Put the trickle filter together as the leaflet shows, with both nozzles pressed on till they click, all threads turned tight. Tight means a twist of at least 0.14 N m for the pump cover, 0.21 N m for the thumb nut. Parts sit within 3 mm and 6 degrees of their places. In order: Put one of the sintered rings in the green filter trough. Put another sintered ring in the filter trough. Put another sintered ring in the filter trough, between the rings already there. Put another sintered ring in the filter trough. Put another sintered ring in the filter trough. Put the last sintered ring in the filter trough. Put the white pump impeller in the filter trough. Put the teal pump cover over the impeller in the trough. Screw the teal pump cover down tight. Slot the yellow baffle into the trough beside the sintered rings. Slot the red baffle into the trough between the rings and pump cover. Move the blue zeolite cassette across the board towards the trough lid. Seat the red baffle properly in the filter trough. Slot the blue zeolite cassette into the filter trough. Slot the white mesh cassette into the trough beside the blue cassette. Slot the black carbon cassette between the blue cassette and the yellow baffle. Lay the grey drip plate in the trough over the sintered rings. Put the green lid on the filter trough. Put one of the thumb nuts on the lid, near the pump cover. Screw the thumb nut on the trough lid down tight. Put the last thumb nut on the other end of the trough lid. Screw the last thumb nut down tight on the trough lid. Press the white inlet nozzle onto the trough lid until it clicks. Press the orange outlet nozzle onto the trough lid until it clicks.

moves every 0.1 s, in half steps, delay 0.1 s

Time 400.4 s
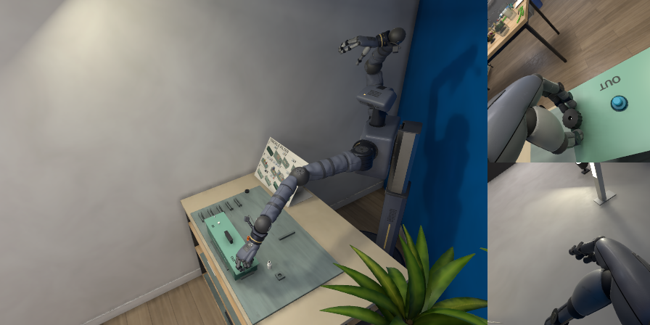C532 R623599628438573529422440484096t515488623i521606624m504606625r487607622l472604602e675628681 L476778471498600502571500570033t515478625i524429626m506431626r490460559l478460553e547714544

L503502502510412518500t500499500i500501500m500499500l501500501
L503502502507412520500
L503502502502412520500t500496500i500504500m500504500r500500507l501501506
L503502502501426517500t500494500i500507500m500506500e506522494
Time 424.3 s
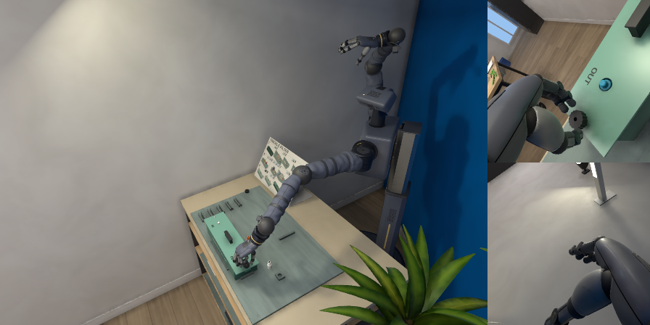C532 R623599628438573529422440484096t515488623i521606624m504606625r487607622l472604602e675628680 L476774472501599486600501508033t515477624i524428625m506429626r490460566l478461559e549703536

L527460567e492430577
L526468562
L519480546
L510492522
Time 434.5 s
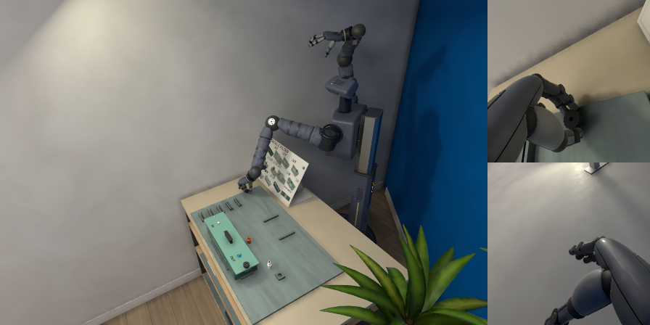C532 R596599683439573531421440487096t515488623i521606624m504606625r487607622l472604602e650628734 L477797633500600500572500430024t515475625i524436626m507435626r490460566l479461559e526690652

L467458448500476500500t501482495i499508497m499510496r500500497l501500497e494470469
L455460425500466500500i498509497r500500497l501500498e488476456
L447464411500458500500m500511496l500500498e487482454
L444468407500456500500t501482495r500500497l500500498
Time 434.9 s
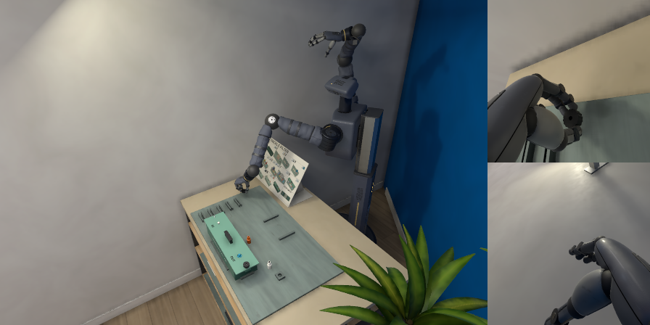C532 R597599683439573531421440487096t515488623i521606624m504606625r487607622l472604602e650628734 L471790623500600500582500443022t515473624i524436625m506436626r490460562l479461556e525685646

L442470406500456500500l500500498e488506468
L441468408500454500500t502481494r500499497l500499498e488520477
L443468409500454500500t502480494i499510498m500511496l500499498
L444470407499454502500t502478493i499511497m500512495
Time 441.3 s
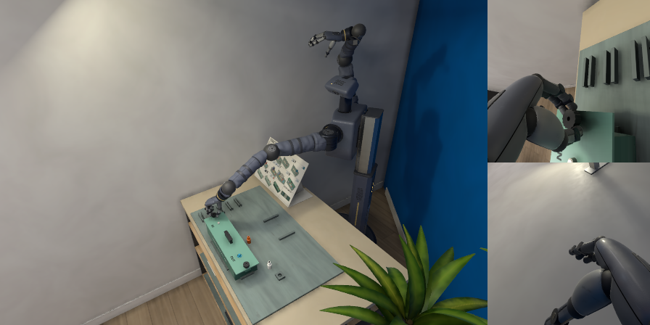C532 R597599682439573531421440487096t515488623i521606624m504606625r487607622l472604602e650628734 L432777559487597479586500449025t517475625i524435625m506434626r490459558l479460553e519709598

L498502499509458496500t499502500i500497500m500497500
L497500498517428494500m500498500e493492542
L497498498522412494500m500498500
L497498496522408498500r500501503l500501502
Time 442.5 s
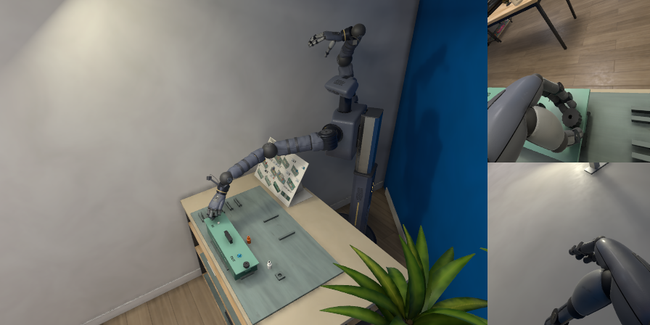C532 R596599683439573531421440487096t515488623i521606624m504606625r487607622l472604602e650628734 L432778558485599507541500591030t515475625i524431625m506431625r490460565l479461559e517718620

L503500499504442514500t500494500i500505500
L501500498502478505500t500499500i500503500m500505500
L499500497499516497500t501493498i499503499m500502499
L498500499497550489500t502484495i499506498m500505497r500499498l500500498
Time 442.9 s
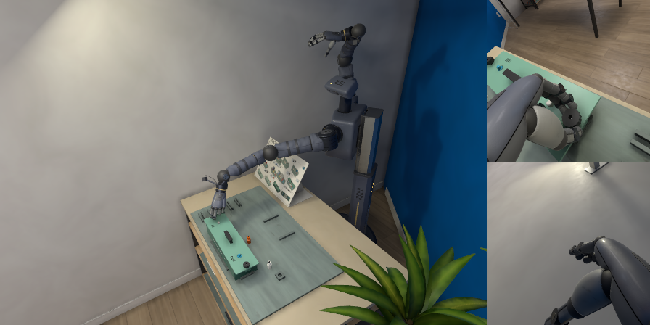C532 R596599682439573531421440487096t515488623i521606624m504606625r487607622l472604602e650628734 L432777558477597504516500599024t515474625i524435626m506435626r490460566l479461559e518722620

L496500500495574484500t502476492i499509497m500508496r500500497e494464494
L496500500492584482500i499510497l501500497
L496498500487588482500i499511497m500509497r500500497
L497498501484588484500r500500497l501499498
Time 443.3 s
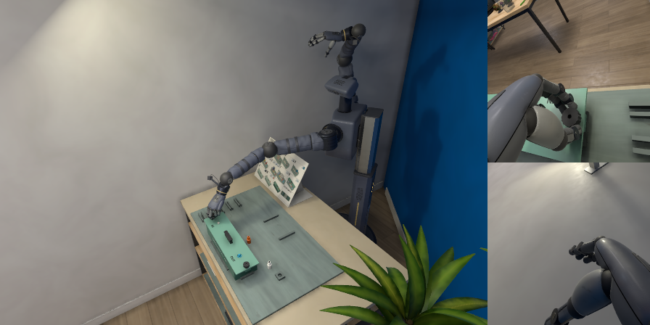C532 R597599683439573531421440487096t515488623i521606624m504606625r487607622l472604602e650628734 L432778559491599507561500579022t516471624i524435625m506434625r491460563l479461557e517716619

L496500503482588488500l500499498e499462461
L498500503480590491500i498510497r499500497l500500498
L500500504479594493500l500500498
L500500504475596495500m499510496r500499497l500499498
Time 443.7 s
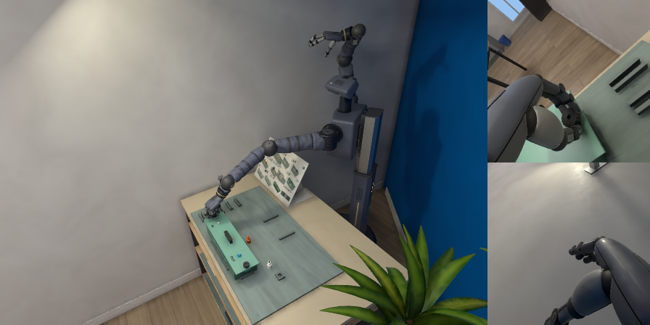C532 R597599683439573531421440487096t515488623i521606624m504606625r487607622l472604602e650628734 L432778559501600496597500526021t515471624i524435625m506434625r490460559l479460554e517709611

L503500504474598502500
L504500505476592505500t501485495i499507498m500507497l500500499
L503500502483574506500t500495499i500502500m501502499r500501501l500501500e510504453
L503500502488550505500t500501500i500499500m501499500l500501501
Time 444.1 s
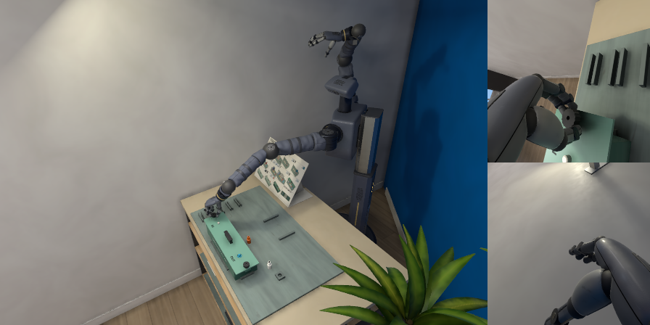C532 R596599682439573531421440487096t515488623i521606624m504606625r487607622l472604602e650628734 L432778559491598480592500460022t515472624i524435625m506435625r490459557l478459552e518708601

L502500501494526503500t500502500i500497500m500497500
Lt500502500i500497500m500496500
hold
Lm500499500
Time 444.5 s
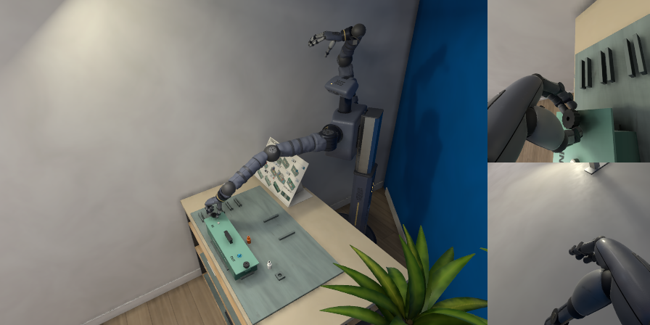C532 R596599682439573531421440487096t515488623i521606624m504606625r487607622l472604602e650628734 L432778559486597479583500445028t515475625i524432625m506431625r490460558l478460553e519709597

L501500498501496498500
L499498497504480497500
L495498497509458496500t500501500r500500501l500500501
L494498499516432493500r500500503l501501504
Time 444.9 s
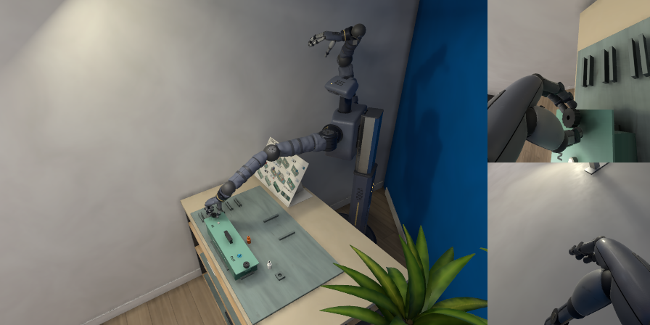C532 R596599682439573531421440487096t515488623i521606624m504606625r487607622l472604602e650628734 L432778559489597480589500454029t515475625i525432625m506430625r490460558l478460553e519708598

L497498498520414493500i499499500r500500503e491496545
L497498496522408498500l501500504
L498498495521408503500r500500502l500500502
L500500496521410507500r500500502l500500502
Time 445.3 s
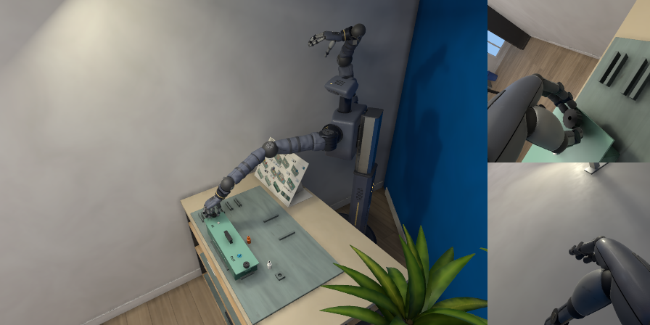C532 R596599683439573531421440487096t515488623i521606624m504606625r487607622l472604602e650628734 L432777558501600492599500513030t515476625i524431625m506430625r490460562l479461558e517708606

L501500498520410509500r500500502e499518543
L503500499518410512500r500500502
L503498499515412515500
L504500500514412517500r500500502
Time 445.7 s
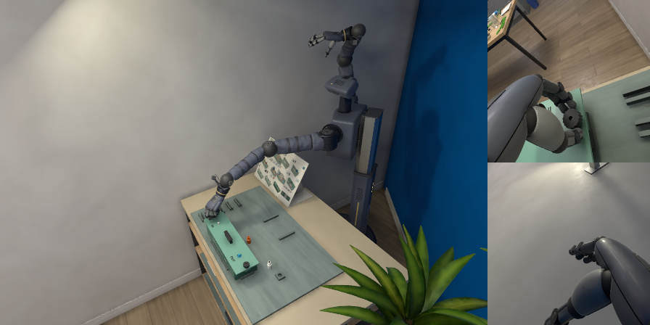C532 R596599683439573531421440487096t515488623i521606624m504606625r487607622l472604602e650628734 L432777558493600506565500576031t515476625i524431625m506430625r491460565l479461559e517715617

L503500502512412520500t500499500
L503502502508420518500t500494500i500504500m500505500l500500501
L503502502503436515500
L503500499502466508500t500494500i500504500m500505500
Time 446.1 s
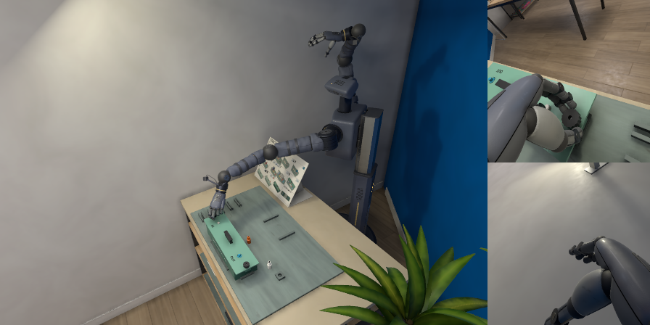C532 R596599683439573531421440487096t515488623i521606624m504606625r487607622l472604602e650628734 L432777558478598504518500598026t515474625i524433625m506433626r491460566l479461560e518721620

L501500498501504498500t500500499i500505500m500500499e500488500
L497500498499540490500t501495499i500501500m500503499e496478503
L497500498495568484500t501486496i499504498m500506497r500499498l500500498
L497498498492582482500t501481495i499506498m500508497r500500497l501500497
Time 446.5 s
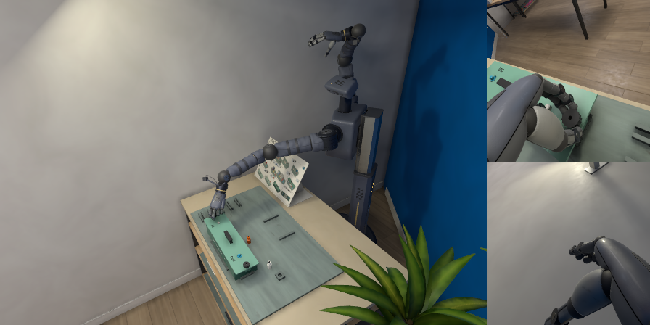C532 R596599683439573531421440487096t515488623i521606624m504606625r487607622l472604602e650628734 L432778558484598506536500593024t516474625i524435625m506434625r491460566l479461559e517719619

L497498498489588483500t500482495i499507498
L496498500486588483500t500480494i499508498m499509497r500500497l501499497
L497498501484588487500t500478493i499509497r500500497e500462463
L497498501481588489500m500510496l500500498
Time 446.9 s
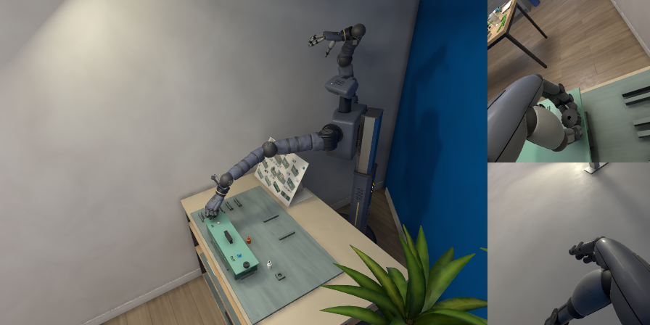C532 R596599683439573531421440487096t515488623i521606624m504606625r487607622l472604602e650628734 L432778559499600502584499553022t516472624i524435625m506435625r491460562l479460556e517712614

L499498502479590493500t500478493m500510496r499500497l500500498
L502500501477592496500l500500498e503478454
L503500502477594501500
L503500502477596504500t500480494i498508498m500509497r500500498l500500498
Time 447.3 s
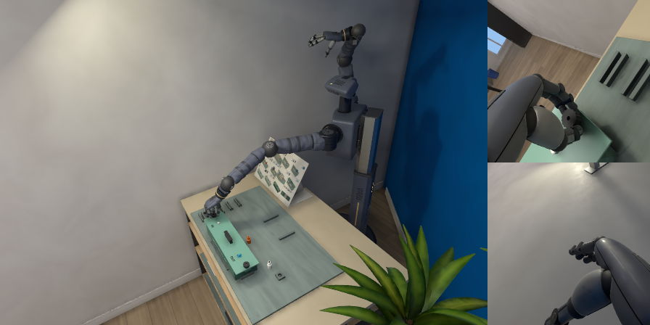C532 R596599683439573531421440487096t515488623i521606624m504606625r487607622l472604602e650628734 L432778559500599488600500498022t516472624i524436625m506435625r490460559l479460554e517708607

L503500499481582505500t500491498i499504499m500504498r500500499l500500499
L503500499487560507500t500501500i501500500m500500499r500500501l500500501
L501500498496522503500t500502500i500499500m500498500
L499500497504484497500t499503500i500498500m500497500
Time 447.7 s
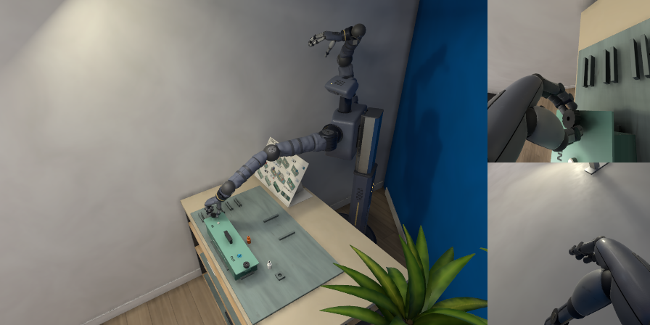C532 R596599682439573531421440487096t515488623i521606624m504606625r487607622l472604602e650628734 L432777559488597479587500450026t517474625i525434625m506433625r490460559l478460554e519709597

L498500499512448495500e492486530
L498498499519420495500i500499500
L497498498523408497500
L497498496522408498500
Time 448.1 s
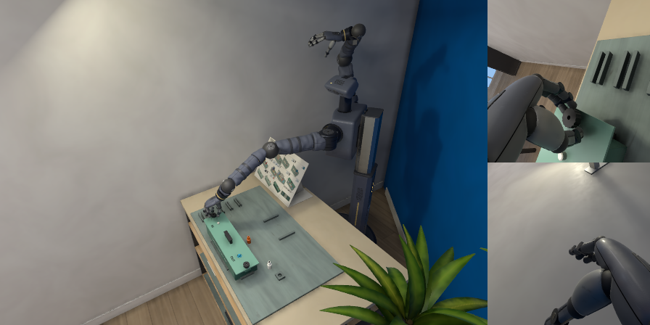C532 R596599682439573531421440487096t515488623i521606624m504606625r487607622l472604602e650628734 L432778558499599486600500490029t516476625i524432625m506431625r490460559l478460554e518707603

L499498497521410503500
L502500497520410509500r500500502l501500502e495516545
L502500497518410512500t499500500r500499503
L503498499517412514500r500500503l500500502
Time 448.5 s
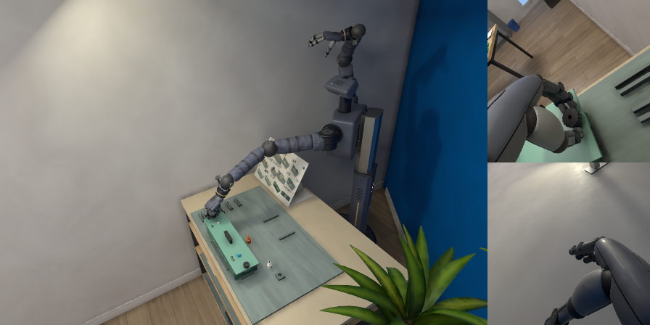C532 R596599682439573531421440487096t515488623i521606624m504606625r487607622l472604602e650628733 L432778558498600503580500560030t516476625i524432625m506431625r490460561l479460555e516712615

L504500500515412515500l500500502
L504502500513412518500i499499501r500500502l500501502
L503502502509414521500t500495500i499503501m500505500r500500504l501501503e503534511
L503500502505430516500t500494500i500504500r500500503
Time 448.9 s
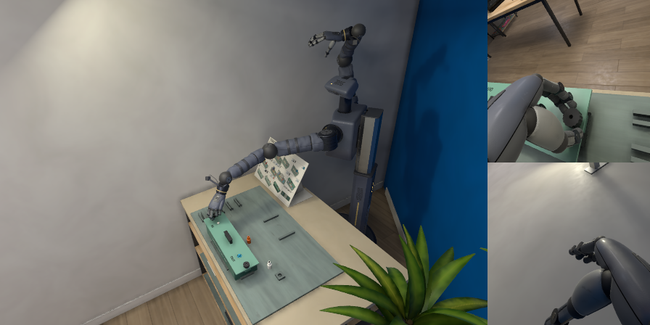C532 R596599683439573531421440487096t515488623i521606624m504606625r487607622l472604602e650628733 L432778558483598506536500593030t515476625i524431626m506431625r490460564l478461558e517718619

L503500502502452513500t500494500i500506500m500505500
L500500500501490503500t500496499i500503499m500503499
L498500499499526493500t501488496i499506498m500505497r500499498l500499498
L497498498499558486500t502480494i498510497m500509496r500500497l500500497
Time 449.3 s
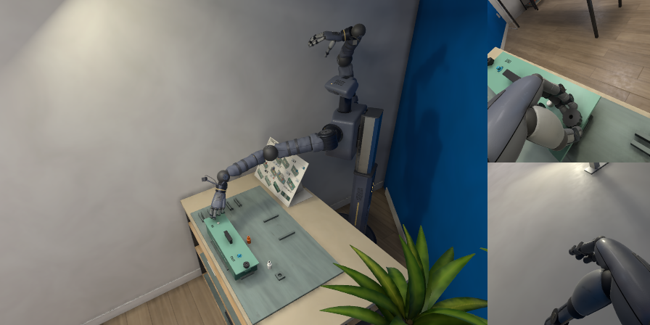C532 R596599683439573531421440487096t515488623i521606624m504606625r487607622l472604602e650628734 L432778558477597503514500599024t515473625i524434626m506435626r490460566l479461559e518722620

L496498500494578483500t502477493i498511497m500510496r500500497l501500497e493462496
L496498500489586483500r500500497l501500497
L497498501486588483500r500500497
L497498501485588485500r500500497l500500498
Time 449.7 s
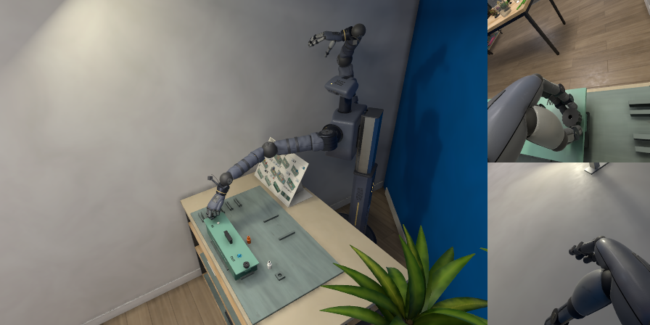C532 R597599683439573531421440487096t515488623i521606624m504606625r487607622l472604602e650628734 L432778558493600506564500577022t516472624i524435626m506435625r490460562l479461556e517715618

L498500503482588488500r500500497l500500498
L500500504478590490500e499470456
L500500504478592495500r500499498l500499498
L502500505479594497500
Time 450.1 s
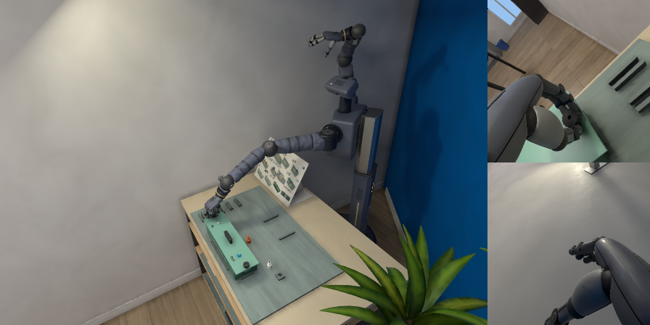C532 R596599682439573531421440487096t515488623i521606624m504606625r487607622l472604602e650628734 L432778558502600494598500522022t516472624i524435626m507435626r490460559l479461553e517709610

L504500505477596501500t501481494r500499498
L504500505476588505500t501489497i499506499m500506498r500500499
L505500503483568506500t500498500i500501500m500501500r500500501
L503500502488546505500t500501500i500499500m500499500l500500501
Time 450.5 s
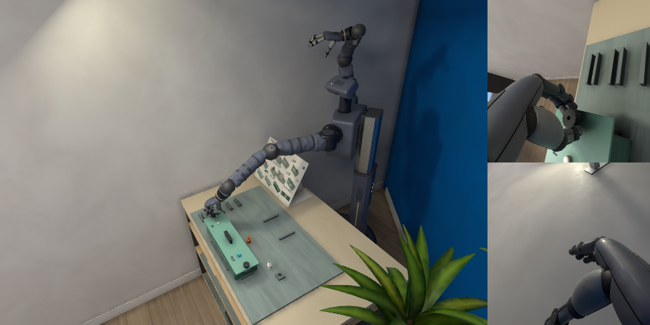C532 R596599682439573531421440486096t515488623i521606624m504606625r487607622l472604602e650628734 L432778558491598480591500459022t515472624i524435626m507435626r491459557l479460552e518708600

L502500501495522502500t500502500i500497500m500498500r500500501
Lt500503500i500496500m500497499
L501500498500500500500
Lm500498500
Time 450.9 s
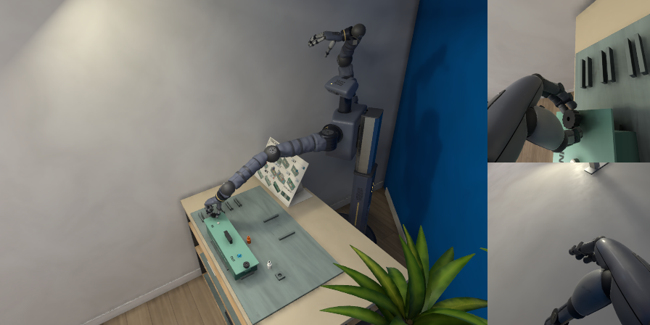C532 R596599683439573531421440487096t515488623i521606624m504606625r487607622l472604602e650628734 L432778559486597478584500446030t515476625i524430626m506431625r491459558l478460553e519709596

Lm500499500r500500502l501501502
Lr500501504l501502503
Ll501502503
L498500499503486499500i500501500r500501503l500500502e498490503
L497500498506466497500l500500502
